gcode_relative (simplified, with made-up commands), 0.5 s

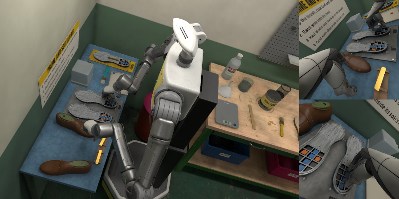R 371 -142 34, -21 0 -98, 97 -11 -21, 0, tips 18 38 122, 19 62 124, 7 47 71, -10 45 64. L 393 173 103, -1 0 -100, -77 64 1, 45, tips 12 -9 132, 16 -93 134, 7 -47 80, -11 -43 71. Base. Camera 231 931 1439, -6 -64 -76, -95 -18 24

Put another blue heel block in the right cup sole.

T1 G91 G1 X1.1 Y-0.6 Z-7.9 A0.3 B-9.3 C-0.3 S0.0
T2 G91 G1 X0.4 Y0.1 Z-0.2
